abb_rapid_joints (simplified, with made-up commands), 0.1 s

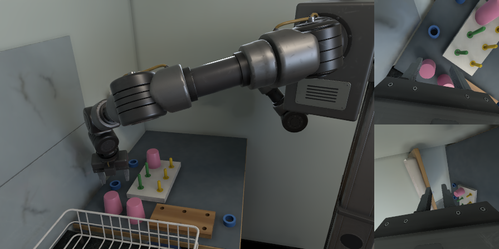R joints 9 -7 -17 137 42 -87 44, 522 -156 1172, 82 27 -50, -47 -15 -87, 25. L joints 76 42 -107 66 -45 8 67, 623 373 958, 20 -25 -95, -77 -64 0, 69. Torso joints 932. Base. Camera -3 888 1531, 48 -76 -44, -86 -52 -3
T_ROB_R: MoveAbsJ [8.8,-7.4,-17.2,137.1,42.0,-86.6,44.3], v10, fine, tool0;
T_ROB_R: g_MoveTo 25.1;
T_ROB_L: MoveAbsJ [76.1,42.1,-106.5,65.9,-45.2,8.4,66.8], v10, fine, tool0;
T_ROB_L: g_MoveTo 69.3;
Set_torso [932.2];
Set_base [0.0,0.0,0.0];

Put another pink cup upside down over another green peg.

T_ROB_R: MoveAbsJ [8.8,-7.4,-17.2,137.1,41.9,-86.6,44.4], v10, fine, tool0;
T_ROB_L: MoveAbsJ [74.6,41.5,-107.7,60.4,-44.6,10.9,63.3], v300, fine, tool0;
Set_base [0.1,0.0,0.0];
